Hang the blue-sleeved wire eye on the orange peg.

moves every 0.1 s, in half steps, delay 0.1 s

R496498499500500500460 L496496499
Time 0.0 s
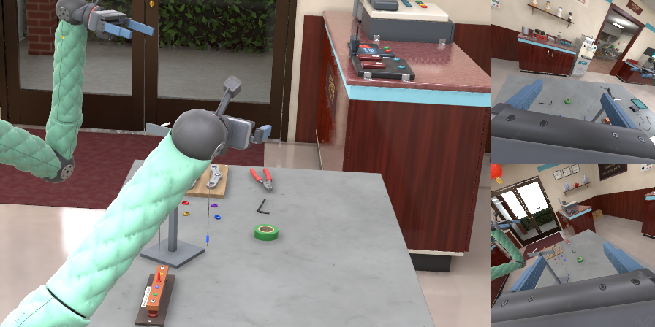C520 R503615621530518594595509469110e406693530 L439607786590518461462491408110e367717831

R495498507497500501460
R493502519495502502460 L497496497
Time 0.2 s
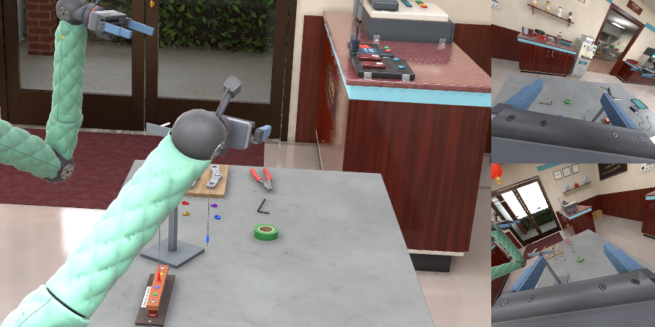C520 R503615621530518594594509469110e406693529 L439607786590518461462491408110e367717831

R490504537490504503460
R487510551485504505460
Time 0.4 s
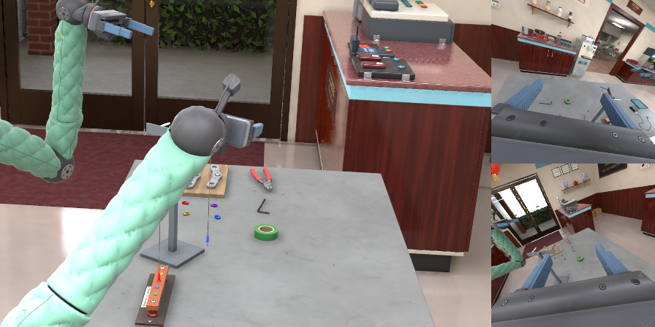C520 R502616624530520593594509468071e406692530 L439607786590518461462491408110e367717831

R484512571481504506476
R481516585476506506500
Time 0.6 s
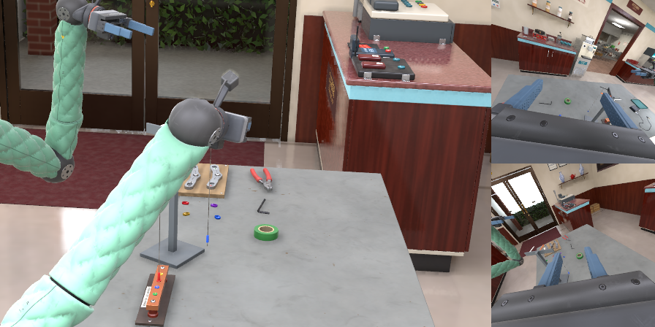C520 R501617630531527591593509466040e407690530 L439607786590518461462491408110e367717831

R479520595473508509500
R477520594473508509500
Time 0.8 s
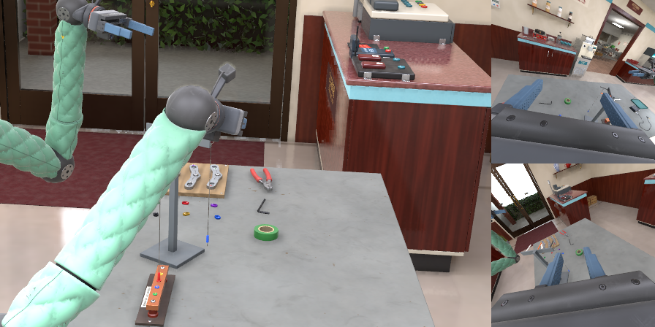C520 R500619640532535588592508463040e410685531 L439607786590518461462491408110e367717831

R479522597473508509500e543456544
R477524594473508509500e546454554
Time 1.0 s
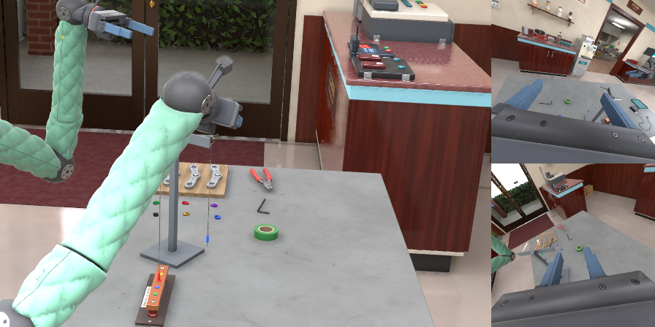C520 R498622650533545583591508459040e414680534 L439607786590518461462491408110e367717831

R479524595473508509500
R478524592473508509500
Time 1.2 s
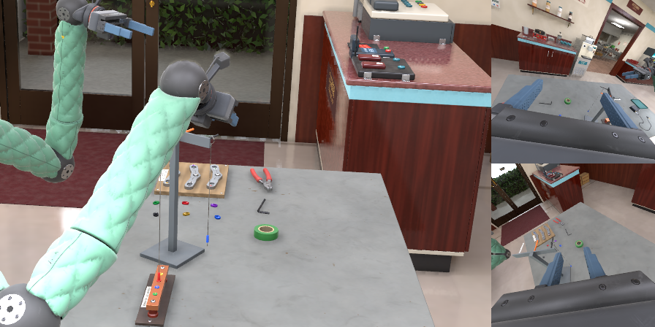C520 R496625661534554577589507456040e418676538 L439607786590518461462491408110e367717831

R476526591473506509500
R477526590473506509500
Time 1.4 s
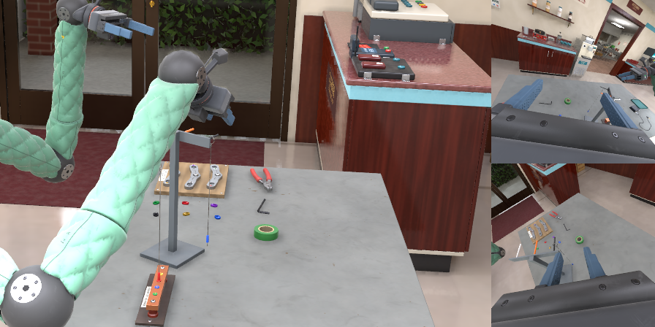C520 R494628671534562570588505453040e422670544 L439607786590518461462491408110e367717831

R478528586474506507500
R483526575478506507500
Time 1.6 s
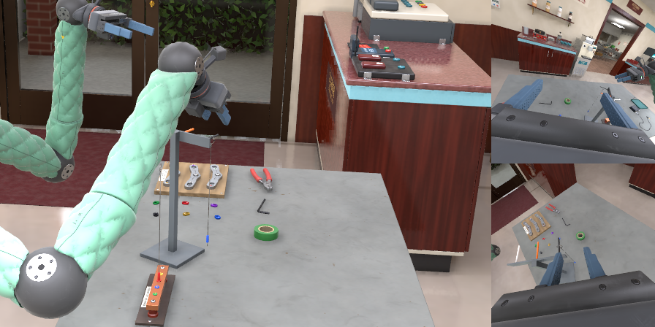C520 R492631680533570563587503451040e427665550 L439607786590518461462491408110e367717831

R484522558483506506500
R487518546485504505500
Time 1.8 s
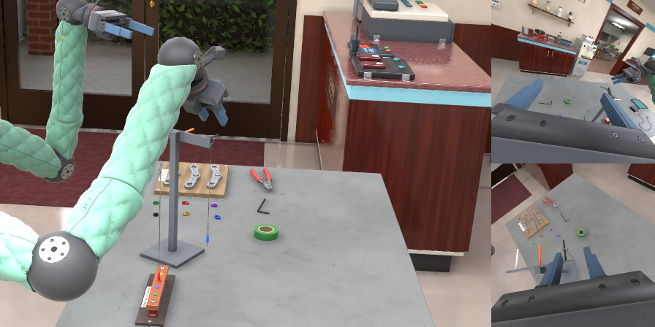C520 R490634688533575557586502449040e430660557 L439607786590518461462491408110e367716831

R490514533488504504500
R491508524492502504500
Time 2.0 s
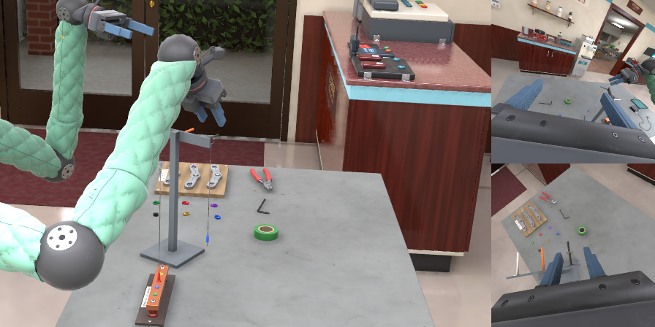C520 R489636693532579553585501447040e432657561 L439607786590518461462491408110e367716831

R493502512
R494500504498500499500
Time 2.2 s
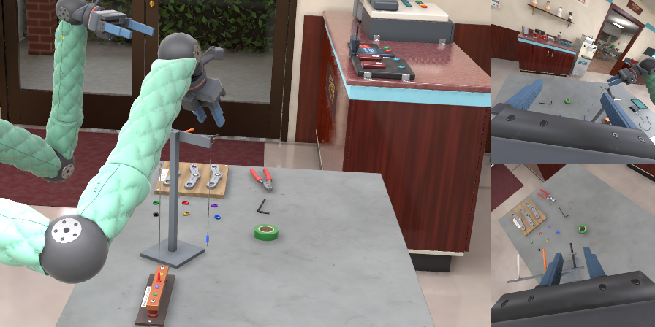C520 R489637695531580551585500447040e433656564 L439607786590518461462491408110e367716831

hold
hold
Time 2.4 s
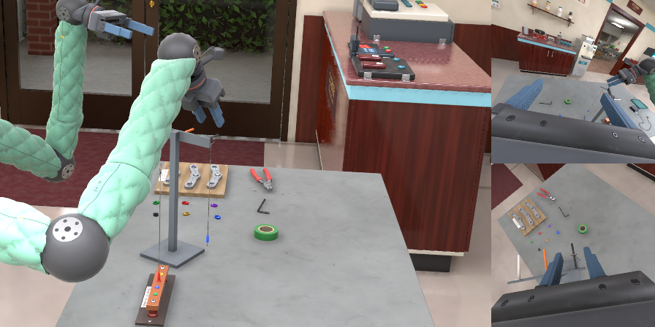C520 R489638695532581550585500447040e433655565 L439607786590518461462491408110e367716831

hold
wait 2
R495494496
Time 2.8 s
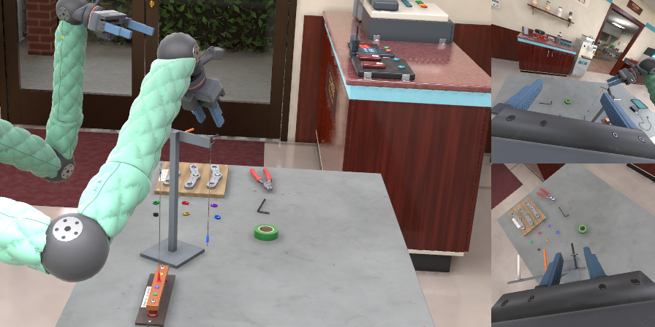C520 R489638695532581550585500447040e433655565 L439607786590518461462491408110e367716831

hold
hold
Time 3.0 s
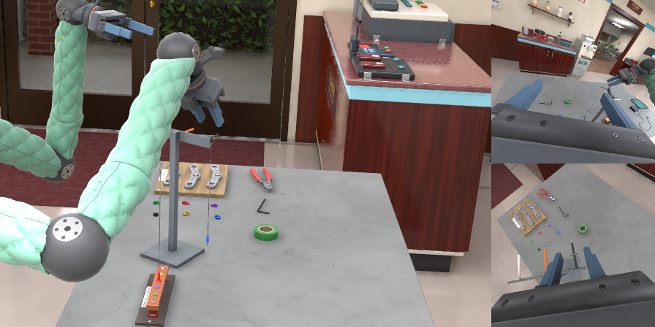C520 R488637695532581550585500447040e433655565 L439607786590518461462491408110e367716831

hold
R498504499
R498512499
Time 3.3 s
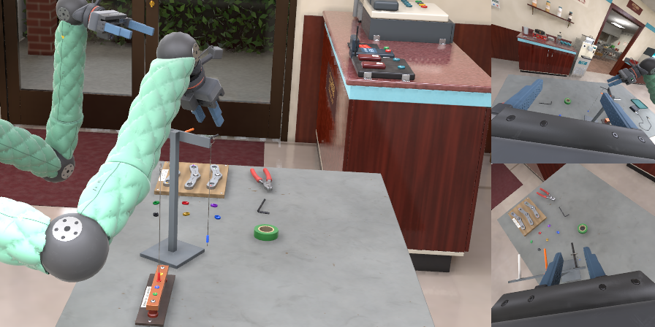C520 R488637695532581550585500447040e433655565 L439607786590518461462491408110e367716831

R497524501
R499534504
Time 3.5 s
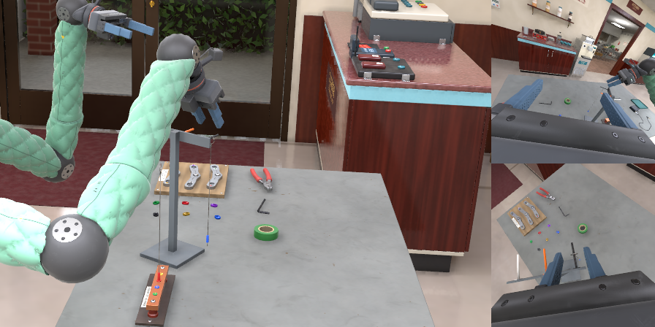C520 R488639695532581550585500447040e433656565 L439607786590518461462491408110e367716831

R502538507
R503536510
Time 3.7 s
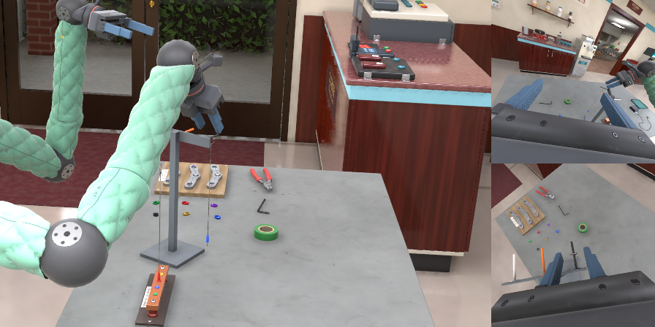C520 R489642696532581550585500447040e433658564 L439607786590518461462491408110e367716831

R504526508
R502518505e501522513
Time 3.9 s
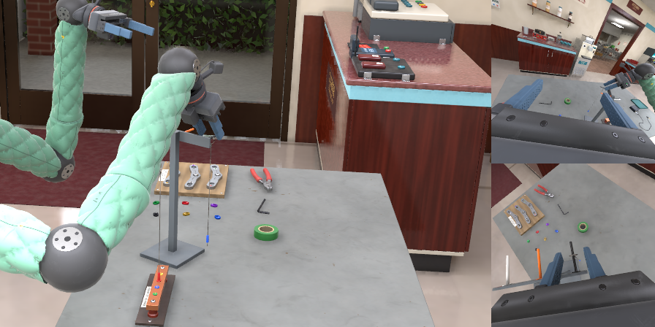C520 R489646697532581550585500447040e433660565 L439607786590518461462491408110e367716831

R499506502
hold
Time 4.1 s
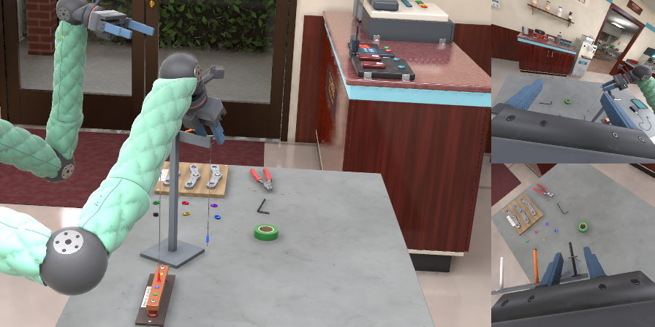C520 R490649698532581550585500447040e433662565 L439607786590518461462491408110e367716831

hold
R499496497500500500472
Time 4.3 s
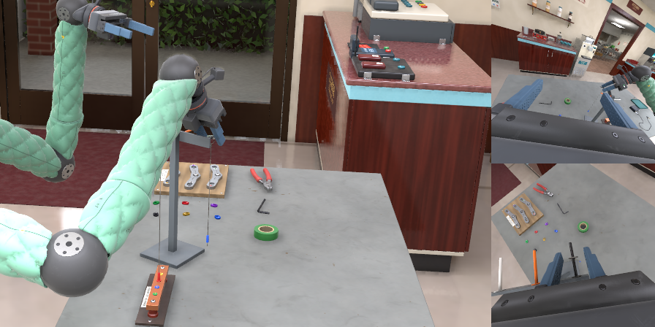C520 R490649698532581550585500447040e433663566 L439607786590518461462491408110e367716832

hold
hold
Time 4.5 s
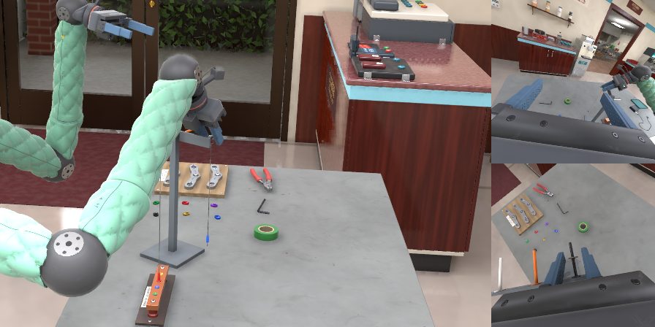C520 R490649698532581550585500447021e433663566 L439607786590518461462491408110e367716832

hold
R496496499
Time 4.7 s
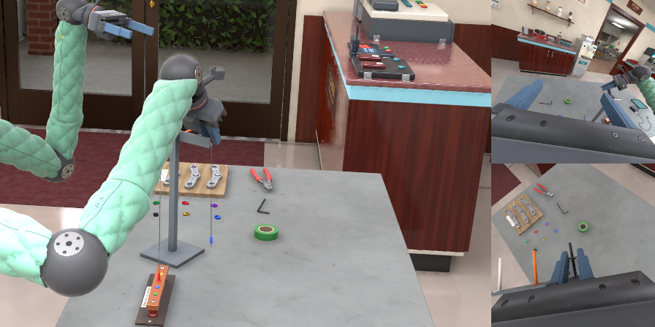C520 R490649698532581550585500447017e433663566 L439607786590518461462491408110e367716832

R496496499500500500493
R496496499500500500504
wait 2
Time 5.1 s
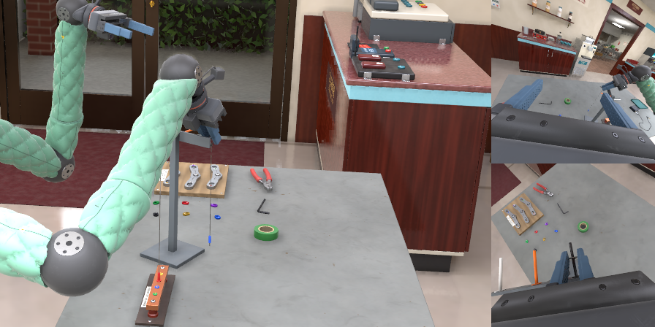C520 R490649698532581550585500447017e433663566 L439607786590518461462491408110e367716832

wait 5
R501494503
R505490510
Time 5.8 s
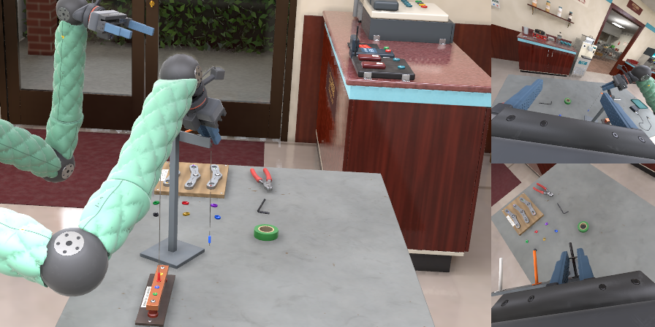C520 R490649698532581550585500447017e433663566 L439607786590518461462491408110e367716832

R511490521
R515494529
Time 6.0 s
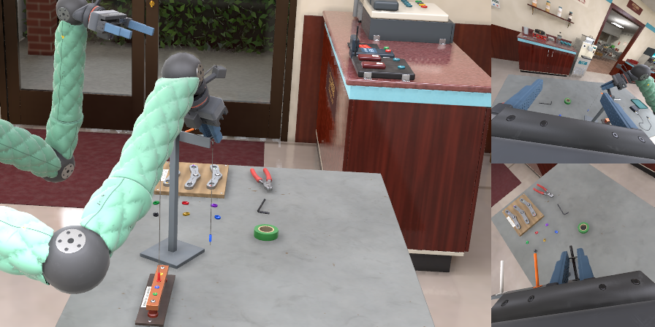C520 R491649700532581550585500447017e433662567 L439607786590518461462491408110e367716832

R519496539
R515496544
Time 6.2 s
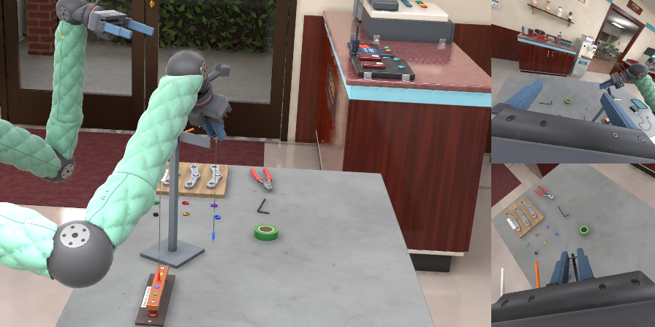C520 R493648703531581550585500447017e434661570 L439607786590518461462491408110e367716832

R496496545
R472494541
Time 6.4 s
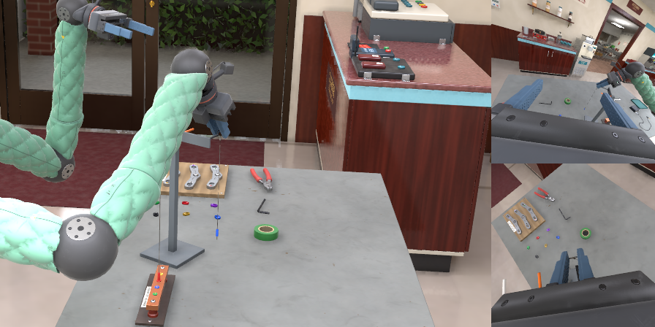C520 R495648708531581550585500447017e436660575 L439607786590518461462491408110e367716832

R454494536
R450496530
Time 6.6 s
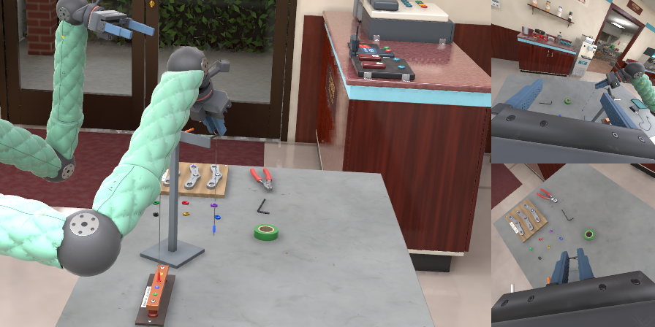C520 R491648713532581550584500446017e436659578 L439607786590518461462491408110e367716832

R452498520
R455496511502500501500
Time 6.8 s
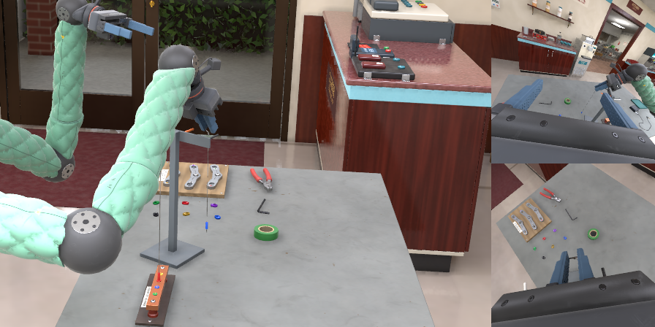C520 R486648716532581550584500446017e437659580 L439607786590518461462491408110e367716832

R468496501
R480496490
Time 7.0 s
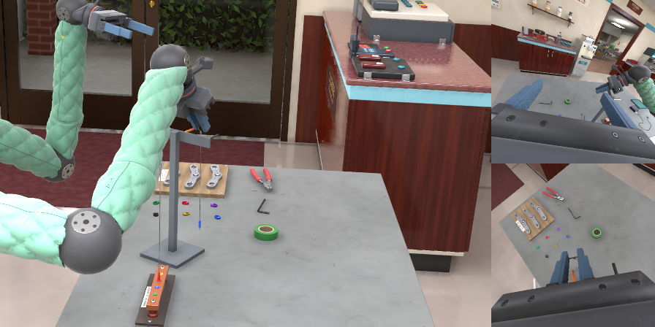C520 R482648717532580550584500446017e437659580 L439607786590518461462491408110e367716832

hold
R496496494
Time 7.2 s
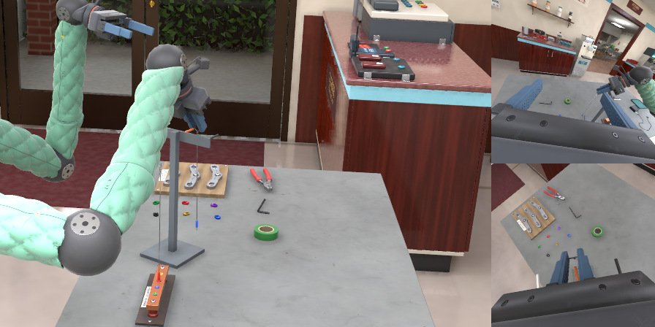C520 R481648716532580550584500446017e437660579 L439607786590518461462491408110e367716832

hold
hold
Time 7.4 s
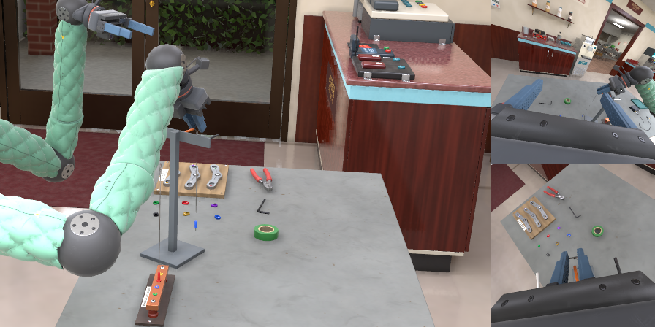C520 R481648716532580550584500446017e437660579 L439607786590518461462491408110e367716832

R493498491
R487496484
R483496477
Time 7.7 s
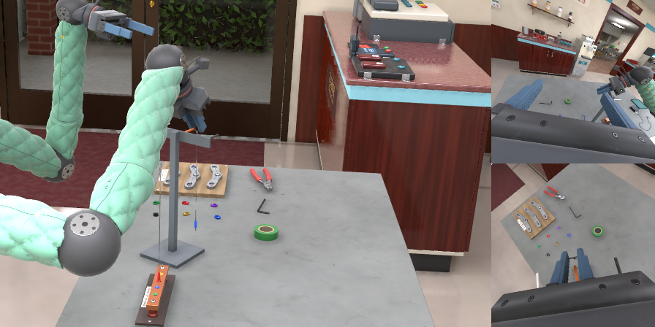C520 R480648716532580550584500446017e436660578 L439607786590518461462491408110e367716832

R481496476
R480498473
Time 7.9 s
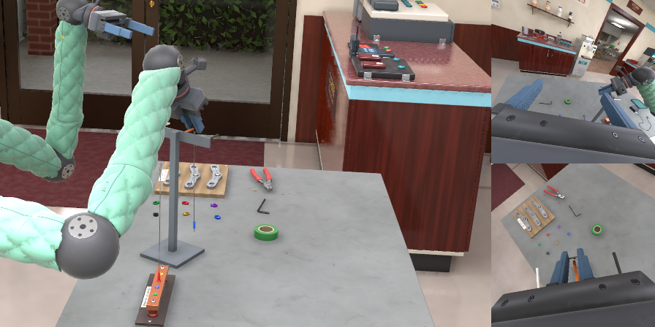C520 R479648713532580550584500446017e436660576 L439607786590518461462491408110e367716832

R480500473
R483504477e495516490
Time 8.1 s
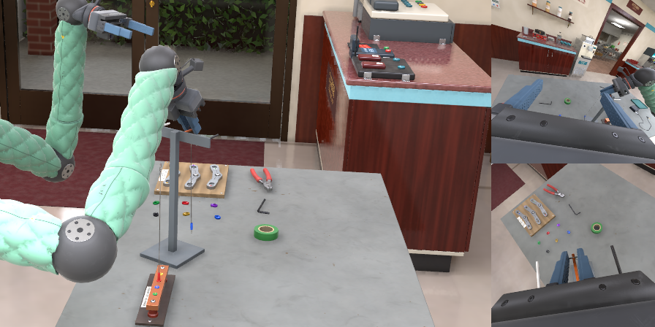C520 R477648711532580550584500446017e435661574 L439607786590518461462491408110e367716832

R487506482e496518494
Re498512499
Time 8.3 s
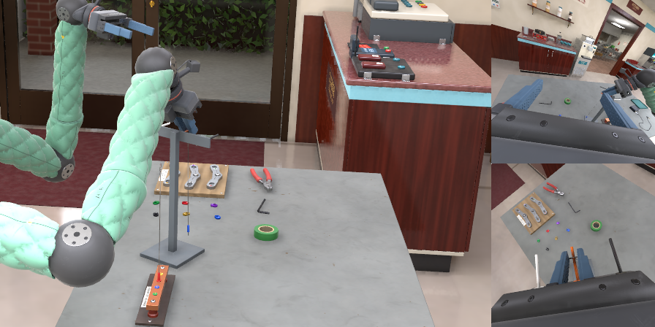C520 R475649709532580550584500446017e435662571 L439607786590518461462491408110e367716832

hold
hold
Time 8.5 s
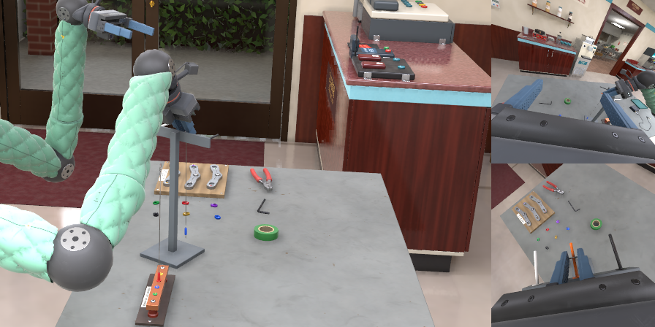C520 R475649708532580550584500446017e434663571 L439607786590518461462491408110e367716831

hold
R497498497500500500523
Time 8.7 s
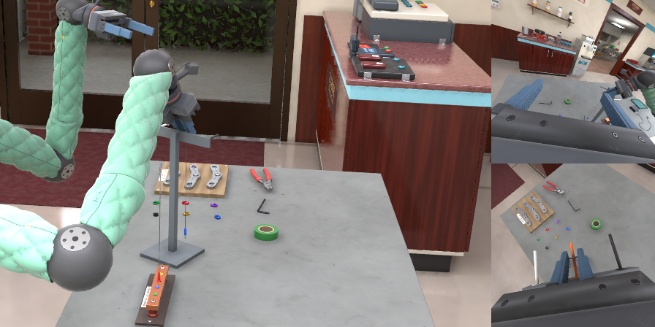C520 R475649708532580550584500446017e434663571 L439607786590518461462491408110e367716831

hold
hold
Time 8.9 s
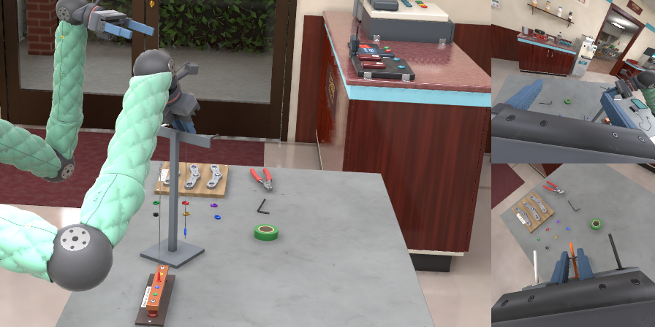C520 R475650707532581550584500446027e434663571 L439607786590518461462491408110e367716831

hold
R496494499
R496486494
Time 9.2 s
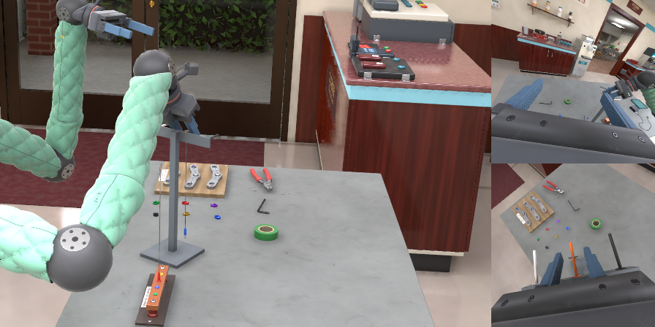C520 R475650707531581550584500446040e434663570 L439607786590518461462491408110e367716832

R492472488
R487454482
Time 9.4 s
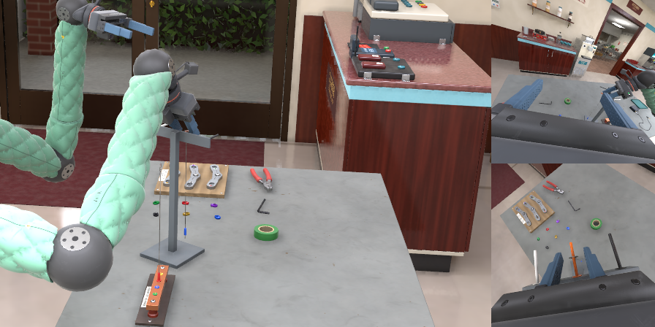C520 R475649707531581550584500446040e434662570 L439607786590518461462491408110e367716832

R483436477
R482422474
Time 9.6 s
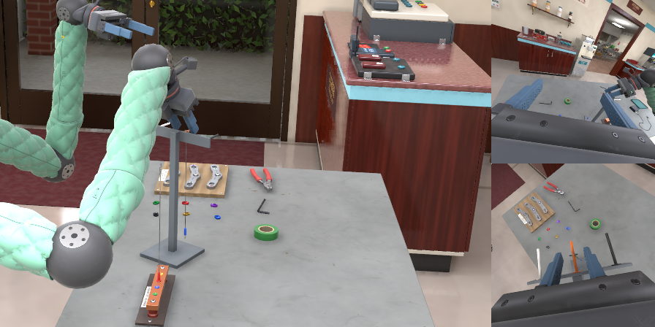C520 R474645706532580550584500446040e434660569 L439607786590518461462491408110e367716832

R482414474
R483414477
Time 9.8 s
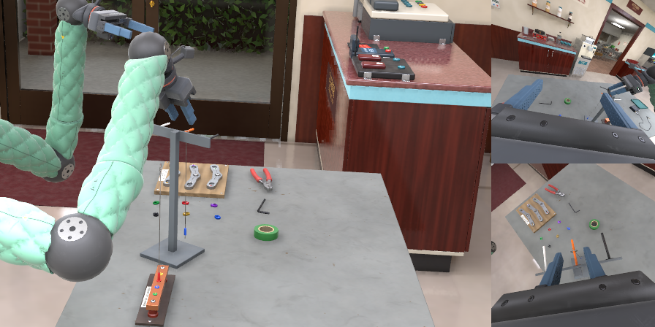C520 R472637703532580550584500446040e434656568 L439607786590518461462491408110e367716831

R484424479
R487442484
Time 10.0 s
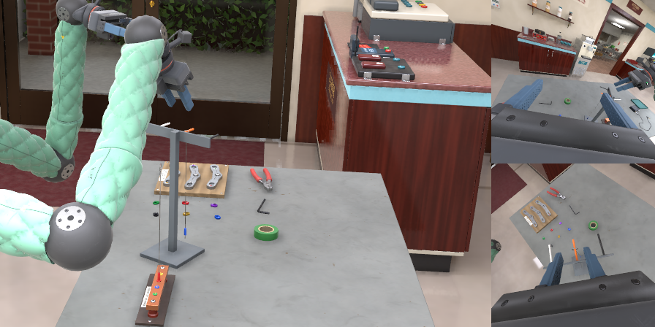C520 R471629701532580550584500446040e435650568 L439607786590518461462491408110e367716831

R492462488
R496480494
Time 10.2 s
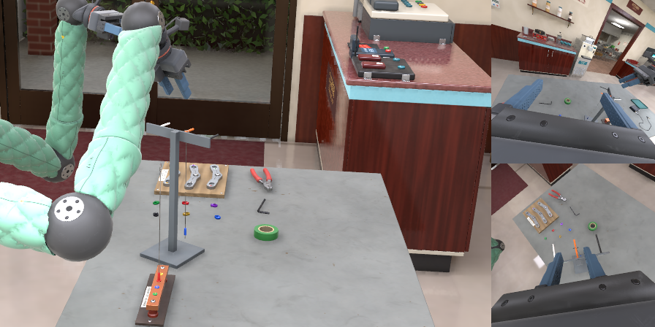C520 R469622699532580550584500446040e435646567 L439607786590518461462491408110e367716831

R497492497
hold
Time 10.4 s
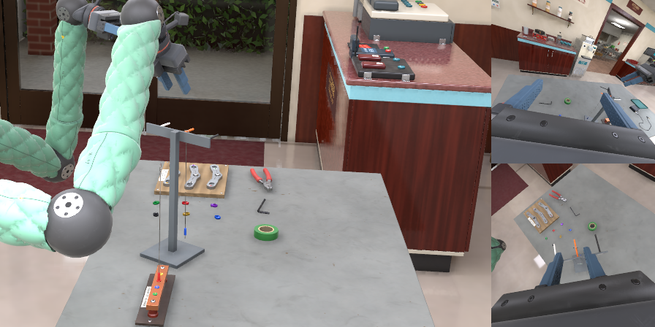C520 R469620698532581550584500446040e435645567 L439607786590518461462491408110e367716831

hold
L496496499
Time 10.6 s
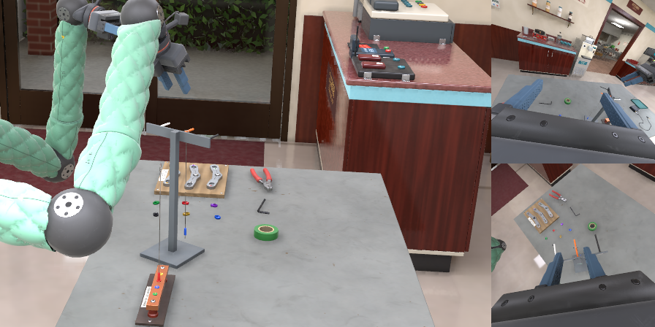C520 R469620698531581550584500446040e435645567 L439607786590518461462491408110e367716831

hold
hold
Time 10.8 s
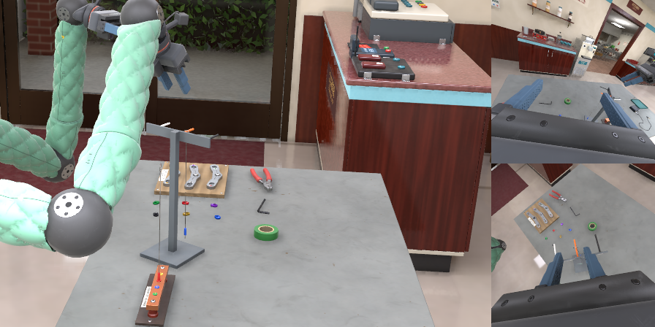C520 R469620698531581550584500446040e435645567 L439607786590518461462491408110e367716831

hold
hold
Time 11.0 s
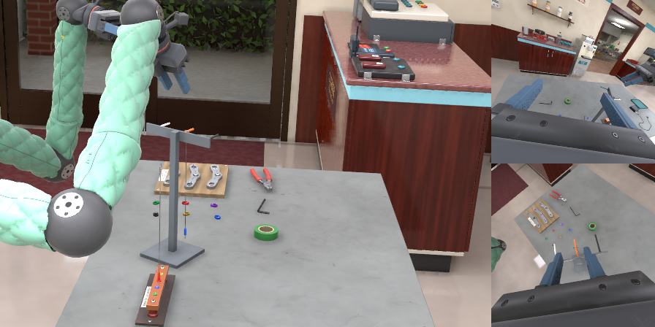C520 R469620698532581550584500446040e435645567 L439607786590518461462491408110e367716831

hold
hold
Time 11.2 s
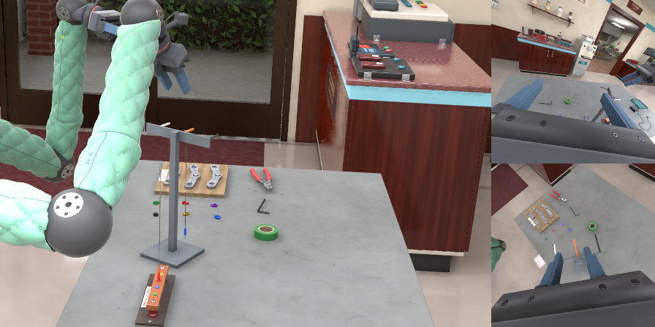C520 R469620698532581550584500446040e435645567 L439607786590518461462491408110e367716831

done
